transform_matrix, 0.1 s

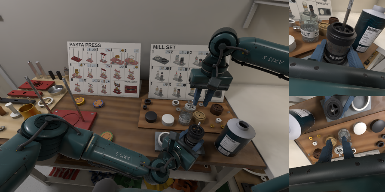R 389 -305 180, -1 0 -100, 39 92 0, 25. L 329 -275 55, 42 -89 -18, -90 -43 0, 51. Base. Camera 111 -22 493, 74 -20 -64, -26 -97 0
right matrix: -0.922 0.387 -0.007 0.389 0.387 0.922 0.001 -0.305 0.007 -0.002 -1.000 0.180; gripper: 0.025
left matrix: 0.080 -0.903 0.422 0.329 -0.157 -0.429 -0.889 -0.275 0.984 0.005 -0.177 0.055; gripper: 0.051
base: 0.000 0.000 0.000

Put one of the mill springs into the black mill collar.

right matrix: -0.995 -0.100 -0.007 0.415 -0.100 0.995 -0.002 -0.318 0.007 -0.002 -1.000 0.170
left matrix: 0.081 -0.903 0.422 0.329 -0.157 -0.429 -0.889 -0.275 0.984 0.006 -0.177 0.055; gripper: 0.041
